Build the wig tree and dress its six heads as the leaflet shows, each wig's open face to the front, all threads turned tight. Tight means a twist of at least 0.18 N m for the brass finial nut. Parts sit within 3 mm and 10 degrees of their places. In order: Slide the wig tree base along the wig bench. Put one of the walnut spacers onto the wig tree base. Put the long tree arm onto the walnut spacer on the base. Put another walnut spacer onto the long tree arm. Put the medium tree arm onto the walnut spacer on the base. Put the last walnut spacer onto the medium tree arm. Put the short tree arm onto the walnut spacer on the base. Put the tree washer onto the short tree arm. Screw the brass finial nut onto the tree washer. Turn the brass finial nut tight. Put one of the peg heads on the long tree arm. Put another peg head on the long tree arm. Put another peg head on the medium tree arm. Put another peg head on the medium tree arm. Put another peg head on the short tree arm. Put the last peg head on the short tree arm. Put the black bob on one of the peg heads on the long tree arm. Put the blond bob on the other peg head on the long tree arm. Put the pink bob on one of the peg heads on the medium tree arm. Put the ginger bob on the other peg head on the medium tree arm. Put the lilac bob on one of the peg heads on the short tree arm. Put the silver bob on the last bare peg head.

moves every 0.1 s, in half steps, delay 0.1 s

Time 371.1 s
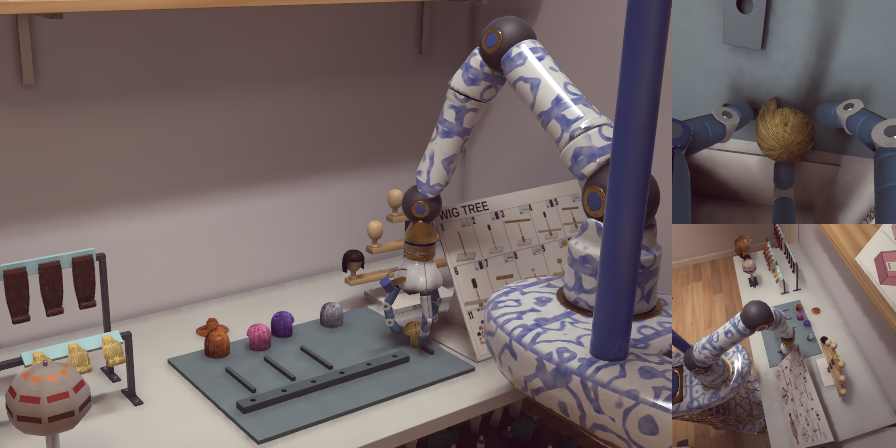C518 R539676637499600500474499597053t500466647i530517647m470517647e573540626

Rt500505500i495497500m505497500
Rt500505500i495497500m505497500
Rt500505500i495497500m505497500
Rt500502499i497498498m503498498
Rt500505498i493496497m507496497
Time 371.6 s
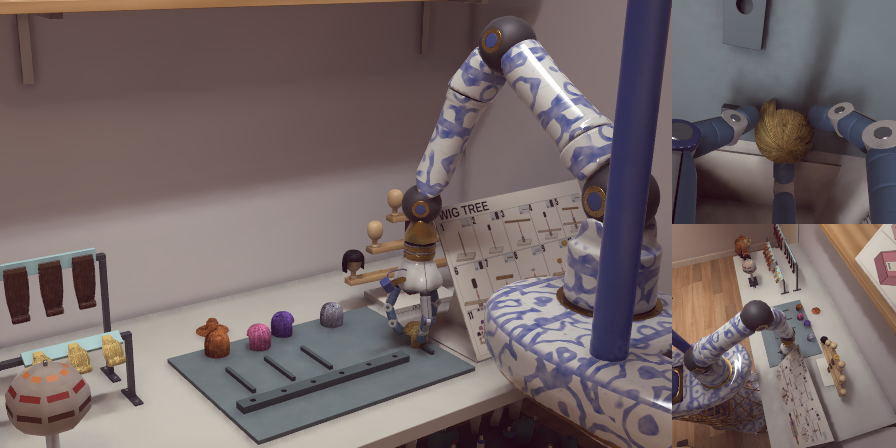C518 R539676637499600500474499597043t500471647i525515648m475514648e573540626

R500496500
R500478500
R500460500
R500454500
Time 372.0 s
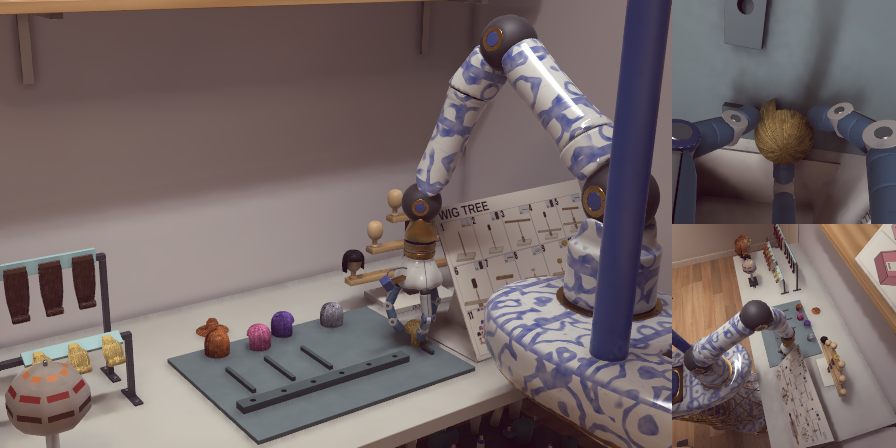C518 R539674637499600500474499597042t500471647i525514647m475514647e574538626

R500460500
R498474499
hold
hold
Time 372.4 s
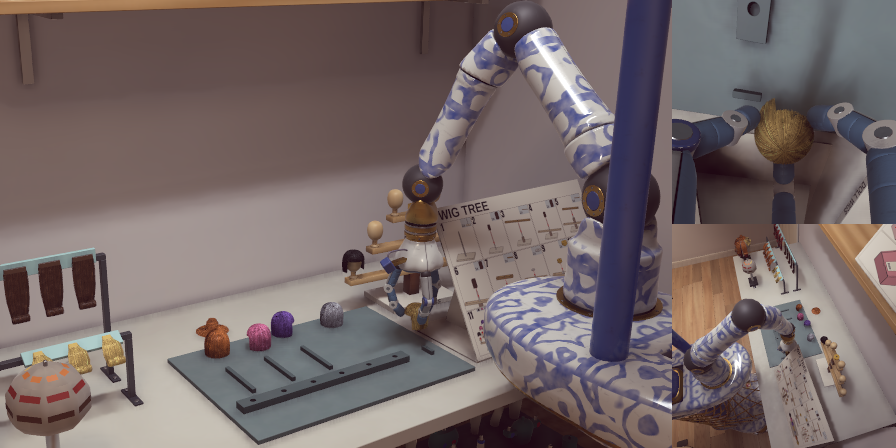C518 R539666637499600501474499596042t500471647i525514647m475514647e578533623

hold
R490482509500492500500e517498506
R476464517500484500500
R463442529500476500500
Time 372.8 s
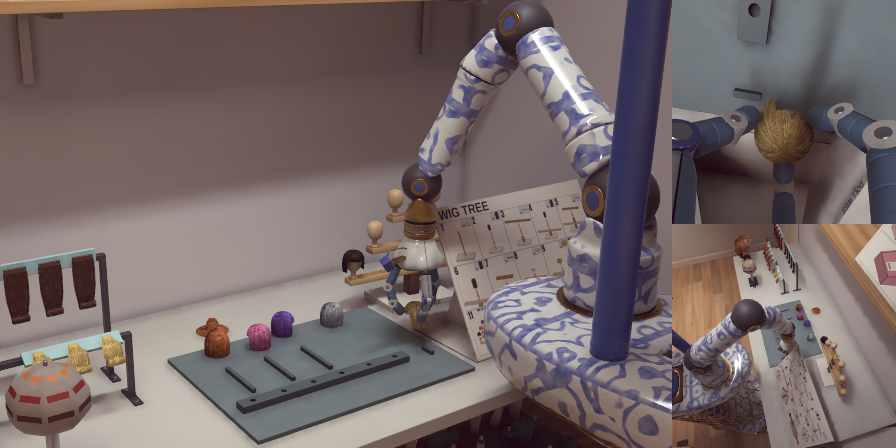C518 R539665637499600500473499596042t500471647i525514647m475514647e580533623

R452426535500468500500
R450416541500464500500
R452410546500462500500
R463410552500462500500
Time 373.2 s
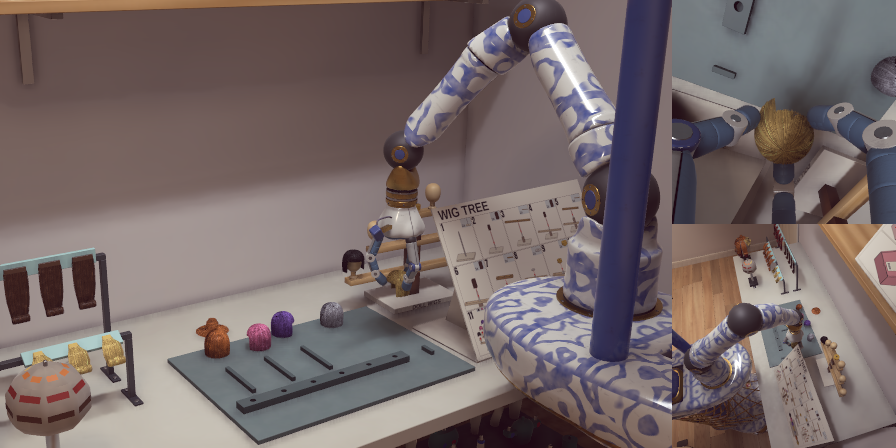C518 R529649645499600501452499588042t500471647i525514647m475514647e585531624

R476412557500462500500
R501424565500462500500
R523440567500464500500e538504517
R547456567500464500500e547506518
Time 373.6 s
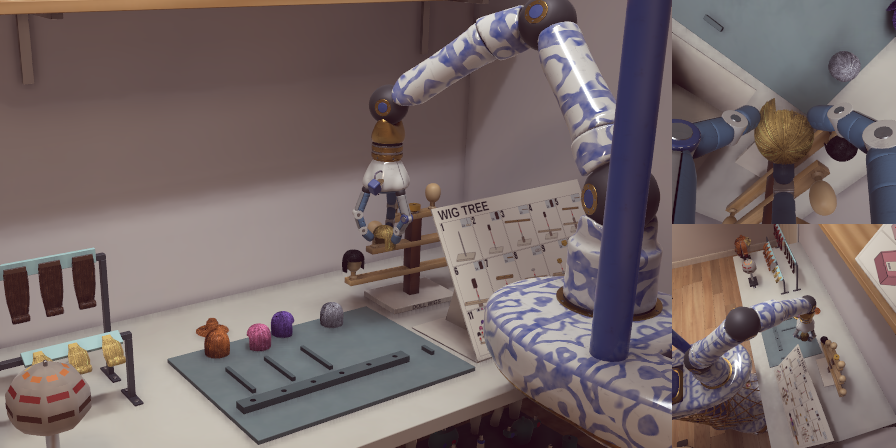C518 R524631657499600501429499571042t500471647i525514647m475514647e589530625

R566470568500462500500
R577480568500462500500
R580488565500462500500
R584492565500462500500
